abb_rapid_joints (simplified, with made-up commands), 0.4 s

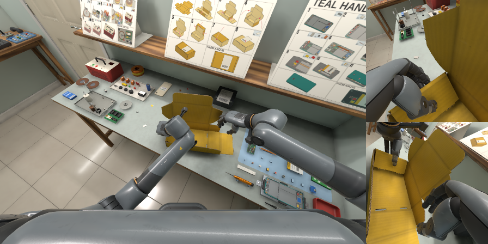R joints -1 66 -28 128 49 -39 7, 482 -204 915, 11 9 -99, 75 65 15, 31, tips 16 23 124, 26 71 125, 6 70 124, -15 71 121. L joints 7 3 -41 96 -26 -94 118, 512 68 850, 27 -25 -93, -35 -93 15, 29, tips 17 -24 123, 25 -67 124, 6 -72 124, -14 -64 121. Torso joints 725. Base. Head 0 54. Camera 123 0 1470, 58 0 -81, 0 -100 0
T_ROB_R: MoveAbsJ [-0.6,65.9,-27.8,127.5,48.9,-39.2,6.8], v10, fine, tool0;
T_ROB_R: g_MoveTo 31.3;
T_ROB_R: Set_thumb [16.4,22.7,123.8];
T_ROB_R: Set_index [25.7,70.6,124.6];
T_ROB_R: Set_middle [5.6,70.4,124.3];
T_ROB_R: Set_ring [-14.7,71.0,120.8];
T_ROB_L: MoveAbsJ [7.1,3.3,-41.2,96.2,-26.3,-94.3,117.6], v10, fine, tool0;
T_ROB_L: g_MoveTo 29.4;
T_ROB_L: Set_thumb [17.5,-23.6,122.9];
T_ROB_L: Set_index [25.3,-67.1,124.3];
T_ROB_L: Set_middle [5.6,-71.8,124.1];
T_ROB_L: Set_ring [-14.1,-64.4,121.1];
Set_torso [724.9];
Set_base [0.0,0.0,0.0];
Set_head [0.0,54.4];

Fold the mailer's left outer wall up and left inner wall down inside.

T_ROB_R: MoveAbsJ [-0.5,65.9,-27.8,127.5,48.9,-39.3,6.8], v10, fine, tool0;
T_ROB_R: Set_thumb [16.5,22.8,123.9];
T_ROB_R: Set_index [25.5,71.3,125.3];
T_ROB_R: Set_middle [5.6,70.0,124.3];
T_ROB_R: Set_ring [-14.7,70.4,120.7];
T_ROB_L: MoveAbsJ [11.2,4.0,-42.7,92.8,-21.7,-98.9,118.1], v50, fine, tool0;
T_ROB_L: g_MoveTo 9.9;
T_ROB_L: Set_thumb [19.0,-37.6,119.5];
T_ROB_L: Set_index [25.4,-61.2,122.4];
T_ROB_L: Set_middle [5.6,-67.8,123.1];
T_ROB_L: Set_ring [-14.2,-64.3,121.2];
Set_base [0.1,0.0,0.0];
